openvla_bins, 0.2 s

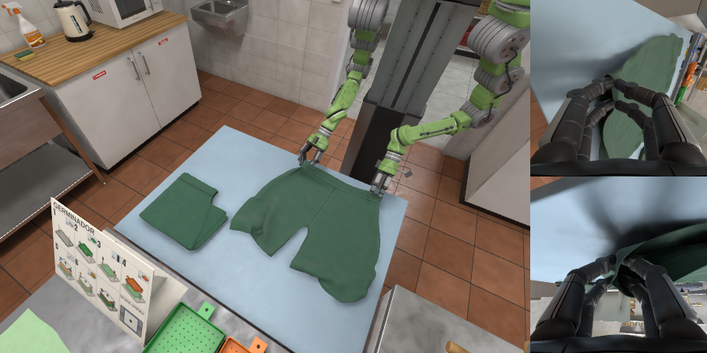R 180 -55 1203, -48 84 25, 71 54 -44, 0, tips 18 -8 148, 18 6 148, -18 6 148, -18 -9 148. L 456 72 1096, -36 92 17, -36 3 -93, 0, tips 18 1 142, 18 -9 148, -18 -9 147, -18 2 142. Base. Camera 1764, 1 -64 -77

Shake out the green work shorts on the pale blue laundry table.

135 126 143 129 129 127 0 128 128 128 128 128 128 128 128 128 128 128 128 134 127 144 130 129 127 0 128 128 128 128 128 128 128 128 128 128 128 128 128 128 128
